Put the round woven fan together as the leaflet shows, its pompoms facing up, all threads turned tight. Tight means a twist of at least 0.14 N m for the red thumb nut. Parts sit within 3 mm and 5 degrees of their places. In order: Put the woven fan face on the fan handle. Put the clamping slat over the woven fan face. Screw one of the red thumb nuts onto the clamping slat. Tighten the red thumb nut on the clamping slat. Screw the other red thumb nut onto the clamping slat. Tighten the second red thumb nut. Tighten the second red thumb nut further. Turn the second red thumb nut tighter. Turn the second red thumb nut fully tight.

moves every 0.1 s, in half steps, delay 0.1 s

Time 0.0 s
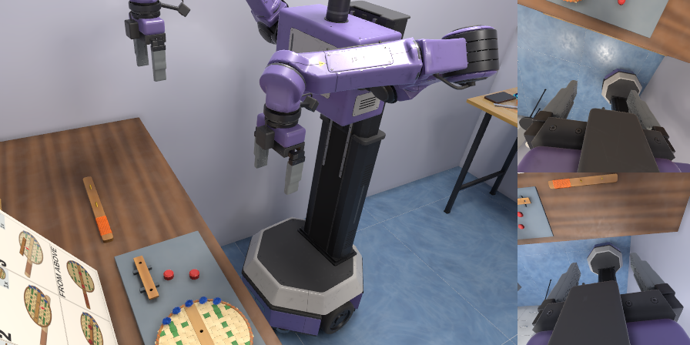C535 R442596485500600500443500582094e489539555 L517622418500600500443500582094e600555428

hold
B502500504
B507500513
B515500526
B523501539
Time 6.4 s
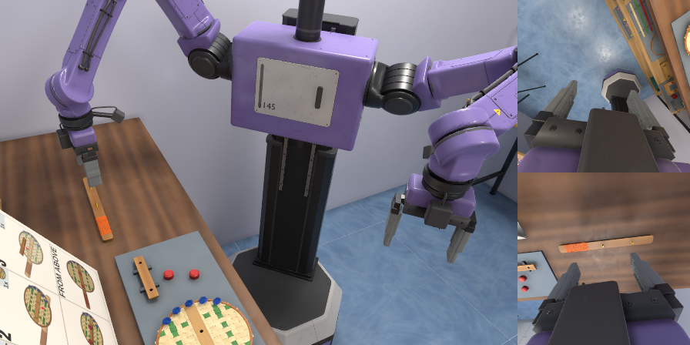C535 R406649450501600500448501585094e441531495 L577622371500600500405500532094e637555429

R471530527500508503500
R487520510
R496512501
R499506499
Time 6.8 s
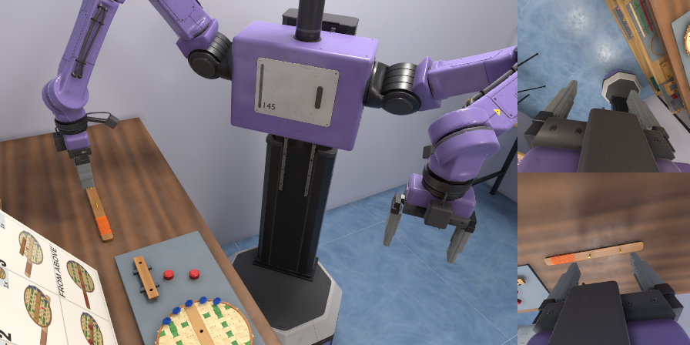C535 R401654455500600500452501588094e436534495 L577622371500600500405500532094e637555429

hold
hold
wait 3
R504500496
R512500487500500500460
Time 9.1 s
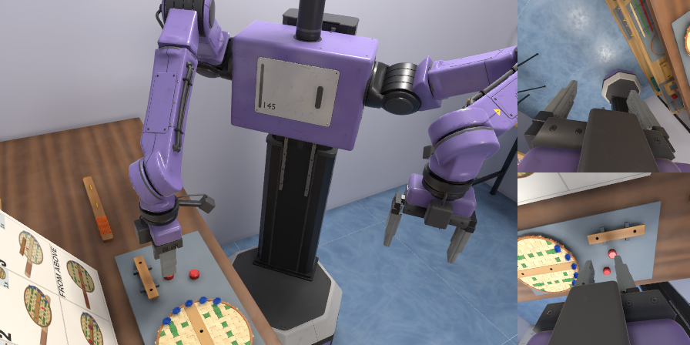C535 R469657383500600501452499588040e473555450 L577622371500600500405500532094e637555429

R547510445e495552473
R522512468e494534483
R507514487e493520490
R500514494
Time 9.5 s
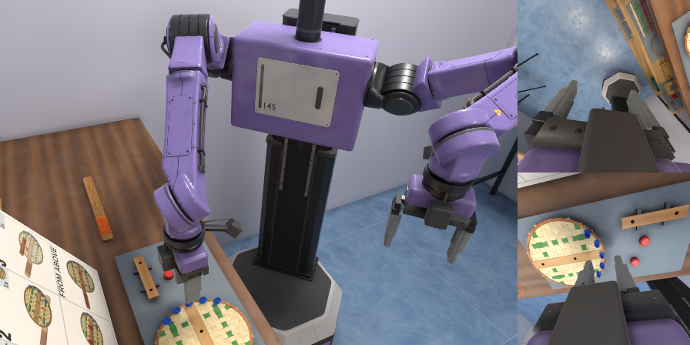C535 R477660374500600501452499588040e472563446 L577622371500600500405500532094e637555429

R499512499
R499506499
hold
hold
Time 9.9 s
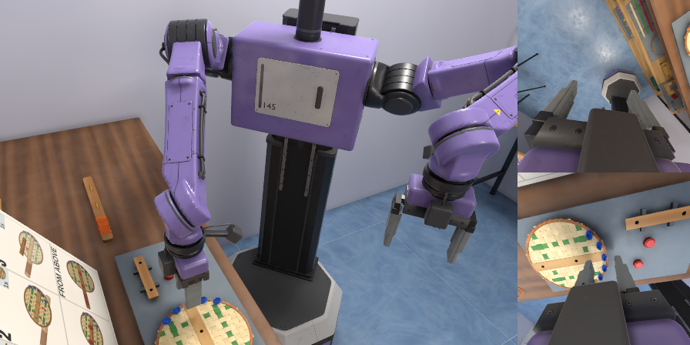C535 R477661373500600500452500588040e472564446 L577622371500600500405500532094e637555429

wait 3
R500504500
R501510501
R501522501
R501530501
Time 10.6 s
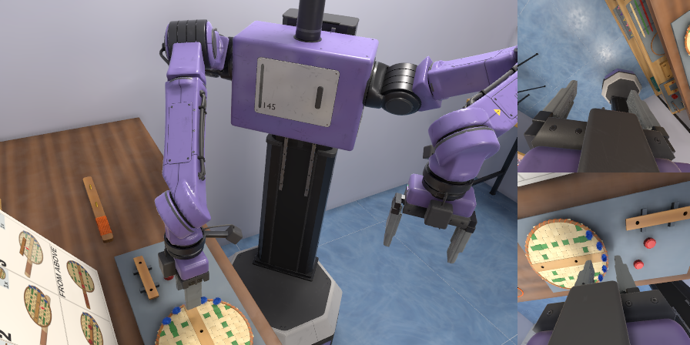C535 R477662373500600500452500588040e472564445 L577622371500600500405500532094e637555429

R500534500
R500528500
R499518501
hold
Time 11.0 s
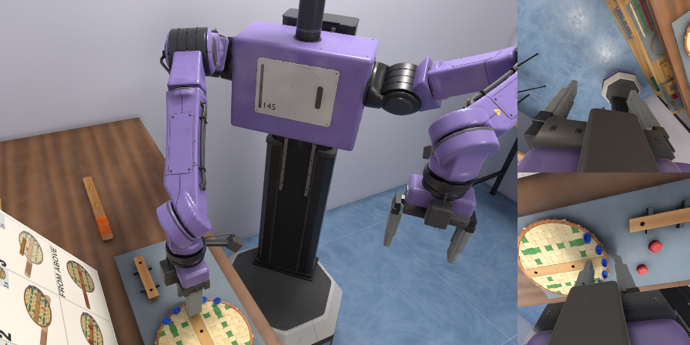C535 R477668374500600500452500588040e473568444 L577622371500600500405500532094e637555429

hold
hold
R500500500500500500460
hold
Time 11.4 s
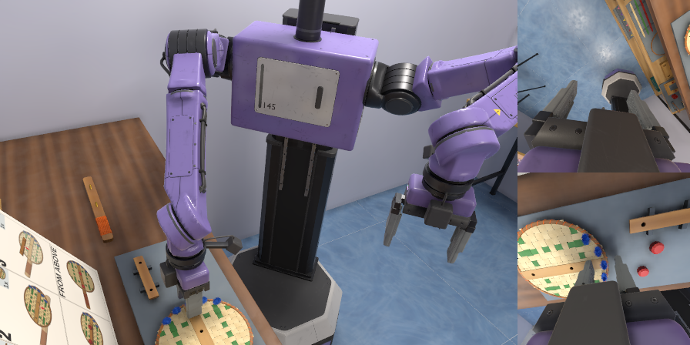C535 R477669374500600500452500588031e472568444 L577622371500600500405500532094e637555429

hold
hold
R500498500
R500494500
R500488500
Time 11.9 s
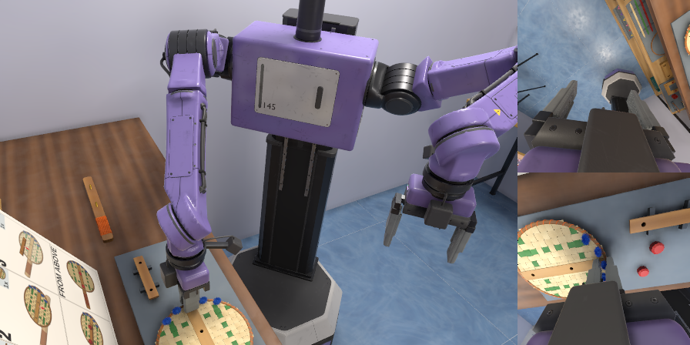C535 R477669374500600500452500588012e473568444 L577622371500600500405500532094e636555429

R500474500
R500462500
R500458500
R499464501
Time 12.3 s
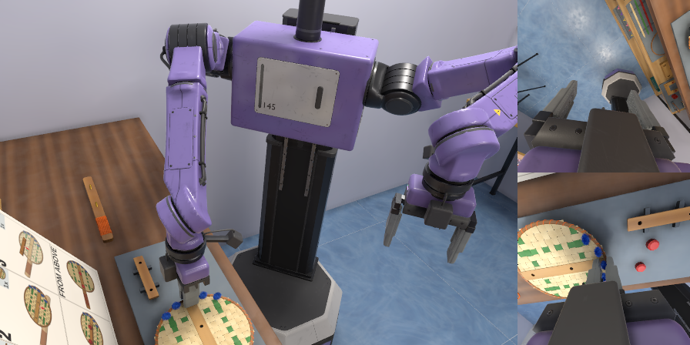C535 R477663374500600500452500588012e473564445 L577622371500600500405500532094e636555429

R499478501
R500490500
hold
hold
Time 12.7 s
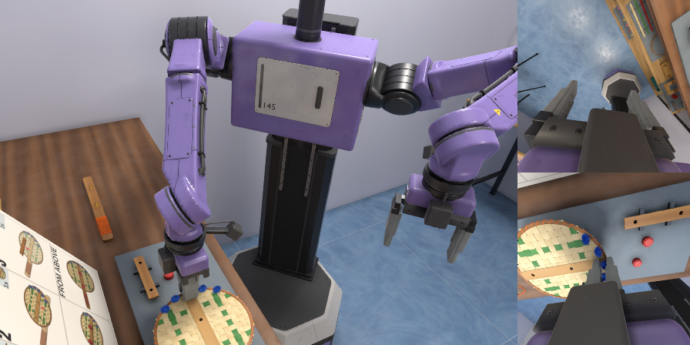C535 R477660374500600500452500588012e472563446 L577622371500600500405500532094e636555429

hold
R496500507
R488500516
R468498539
R447498563
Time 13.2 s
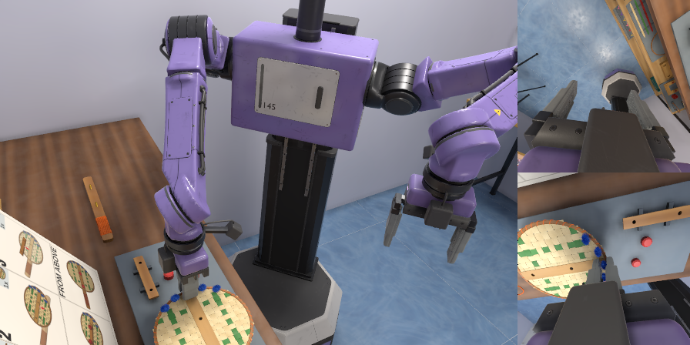C535 R476660375500600500452500588012e471560447 L577622371500600500405500532094e636555429

R425498592
R410498613
R403498623
R401500626
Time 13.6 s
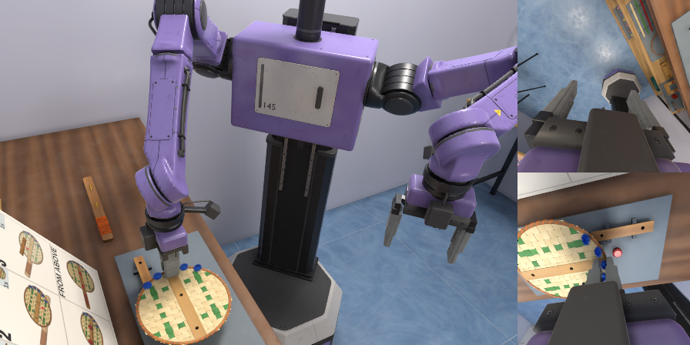C535 R462660392500600499452501588012e463547457 L577622371500600500405500532094e636555429

R401500626
R399500628e435458571
R399500628e436464575
R399500628e438472576
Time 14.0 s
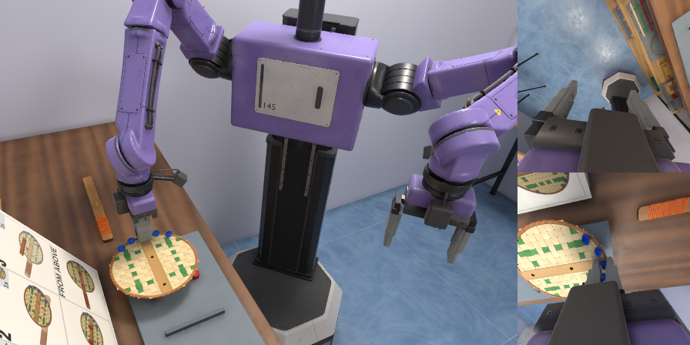C535 R445660413500600499452501588012e454541466 L577622371500600500405500532094e637555429

R398500626e443476579
R398500626e446482582
R398500626e449488584
R398500626e452492587
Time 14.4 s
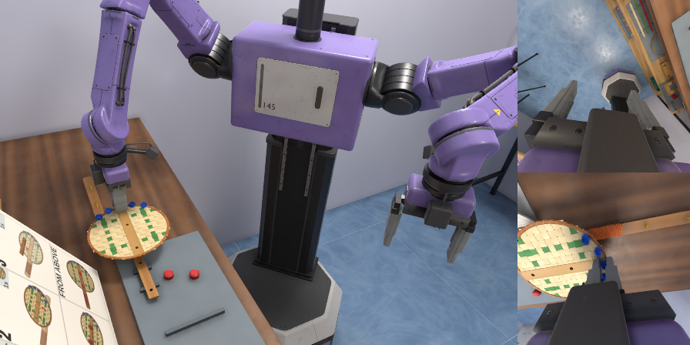C535 R427660436501600499452501588012e442536481 L577622371500600500405500532094e636555429

R396500628e456496589
R398500629e459502588
R400500623e468506580
R407504616e480506556
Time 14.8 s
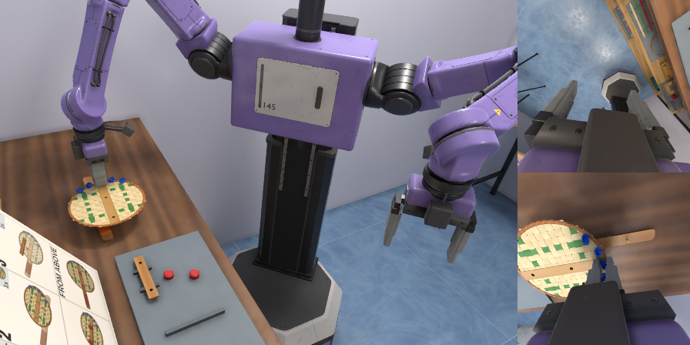C535 R406660462501600499452501588012e431535503 L577622371500600500405500532094e637555429

R424510593e488506521
R443516568e490508499
R464522537e487512488
R482526519
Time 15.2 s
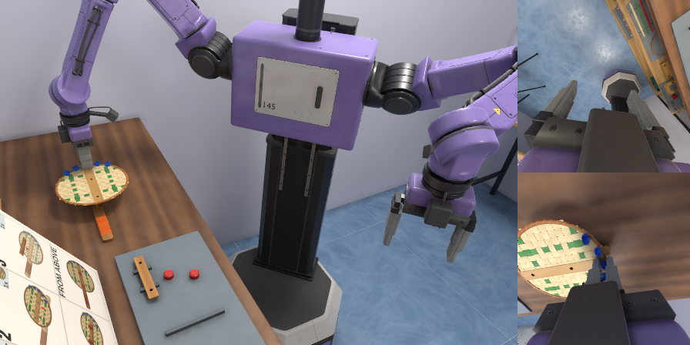C535 R394662477501600500452501588012e429537506 L577621371500600500405500532094e637555429

R493522507
R497512503
R500504500
hold
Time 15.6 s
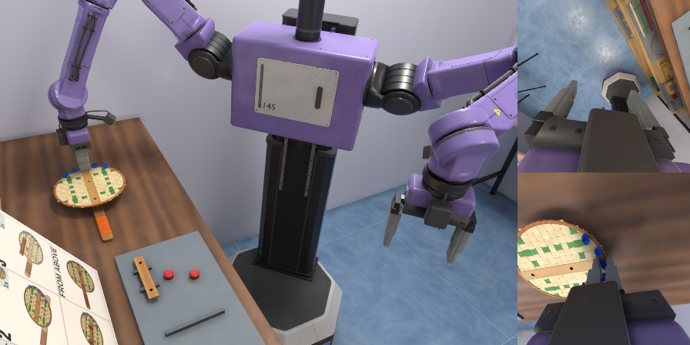C535 R391666479500600500452500588012e427539504 L577622371500600500405500532094e637555429

hold
R500500500
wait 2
R500500500
R500502500
R500508500
R500512500
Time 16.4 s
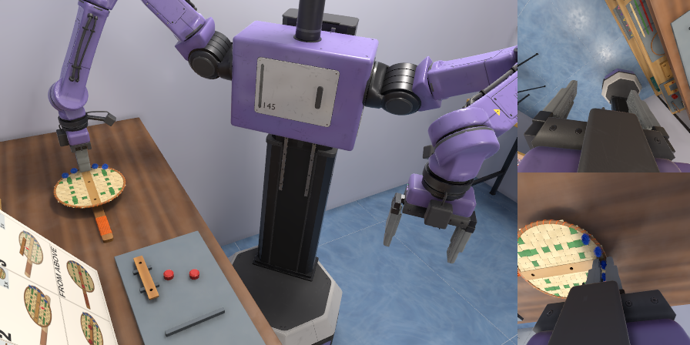C535 R391666479500600500452500588012e427539504 L577622371500600500405500532094e636555429

R500516500
R500516500
R500516500
R500514500
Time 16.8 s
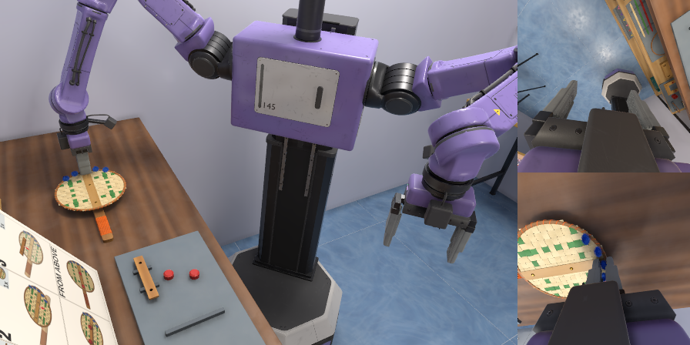C535 R391669479500600500452500588012e425541503 L577622371500600500405500532094e637555429

R500510500
R500506500
hold
R500502500
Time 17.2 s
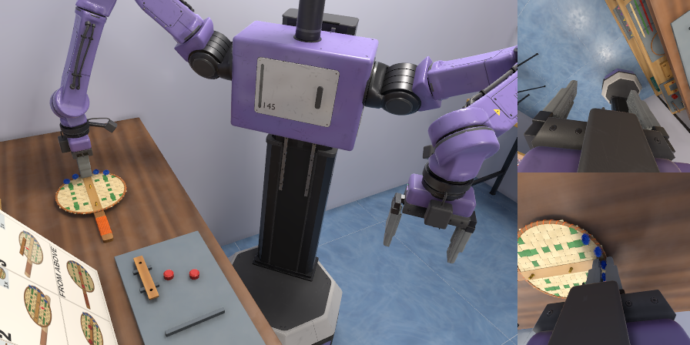C535 R391671479500600500452500588012e424542502 L577622371500600500405500532094e637555429

hold
hold
R500502500500500500518
hold
hold
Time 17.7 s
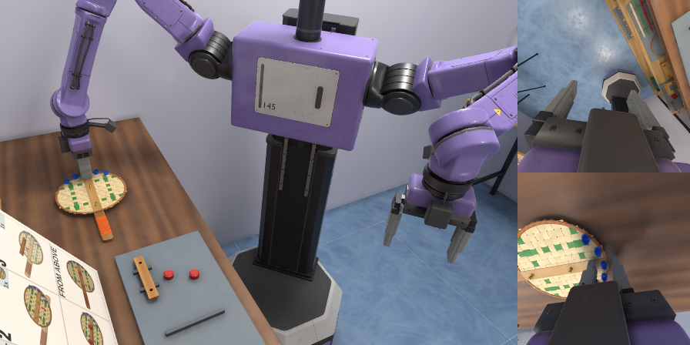C535 R391671479500600500452500588030e424542502 L577622371500600500405500532094e637555429

hold
R500496500
R500490500
R500476500
R501456501
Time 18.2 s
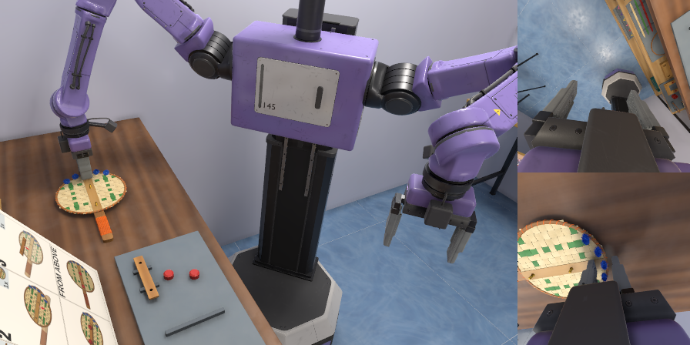C535 R391671479500600500452500588030e424542502 L577622371500600500405500532094e637555429

R506446494500496500500
R514450483500490500500e537470499
R529466456500478500505e532478478
R548482424500462500500
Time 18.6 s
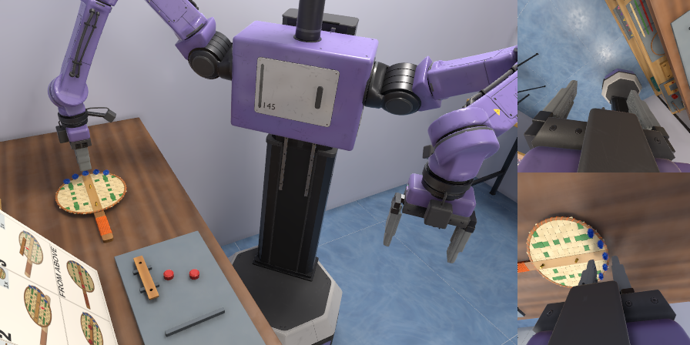C535 R393661477500600500448500586030e431536503 L577622371500600500405500532094e636555429

R569496397500448500500
R581500381500440500500
R588500371500434500500
R589500367499432499500
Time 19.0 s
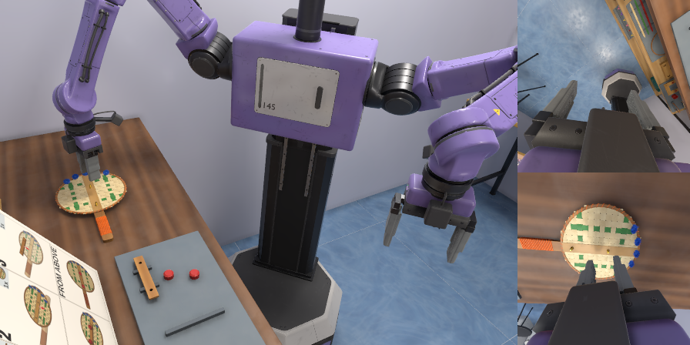C535 R404660461499600500427499568035e435535495 L577622371500600500405500532094e636555429

R591500365499432499500
R591500365499432499500
R591500365499432499500
R591500365499432499500
